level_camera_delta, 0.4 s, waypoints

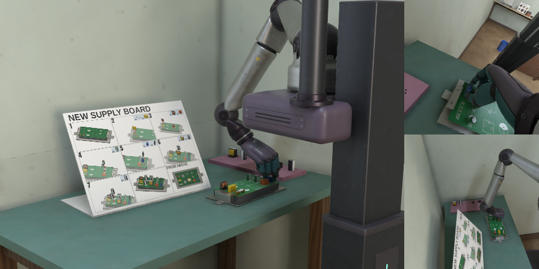R 211 468 1673, 20 95 23, 74 1 -67, 7, tips 15 31 124, 15 62 125, 7 44 69, -10 41 61, -22 40 55. Base. Camera 513, 0 20 98, 100 0 0

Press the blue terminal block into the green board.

R500510500500500500493t505538481i508463479m500500496r500501497l501501498 B500499500
